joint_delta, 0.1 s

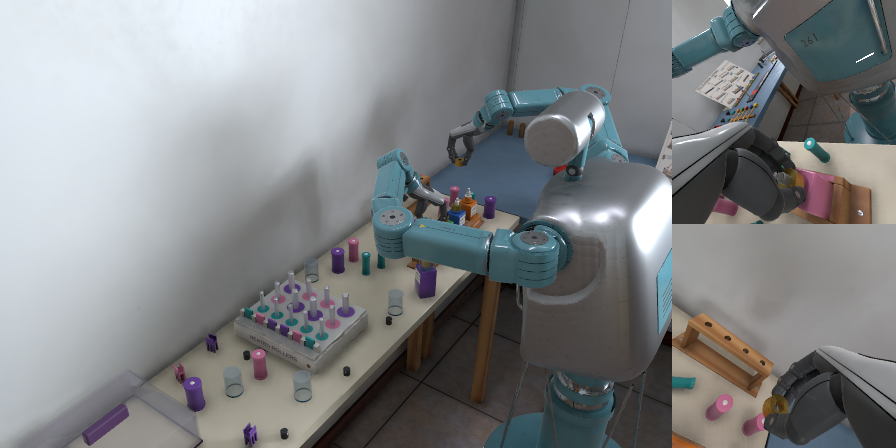R joints 138 63 -111 118 75 -76 66, 542 -298 992, 0 0 -100, 98 -17 0, 19, tips 15 29 124, 24 63 125, 6 63 125. L joints 100 15 -79 79 119 -84 -67, 476 -9 915, 0 -1 -100, 65 76 -1, 19, tips 19 -30 124, 23 -65 125, 6 -64 124. Torso joints 188. Base. Camera -222 1298 1784, 53 -68 -50, -79 -61 -2

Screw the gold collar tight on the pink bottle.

R500500500500500500500485t502523492i499488496m500490496 L500499500499500499498486t499497500i500501500m500501500
